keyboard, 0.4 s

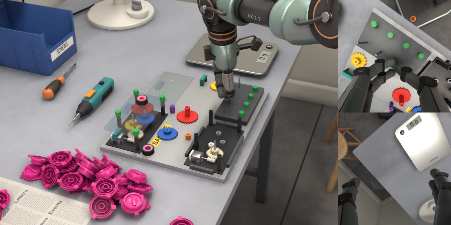R 213 519 1384, 0 100 0, -83 0 -55, 126, tips 0 -75 146, 12 74 147, -12 74 147. L 105 680 1002, 9 99 8, 11 7 -99, 0, tips 0 8 146, 12 -8 147, -12 -5 147. Base. Camera 735, -2 59 81, 100 4 0

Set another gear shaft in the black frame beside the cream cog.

L> r7 w1 thumb 0 -2 -2 index 0 2 -2 middle 0 3 -1
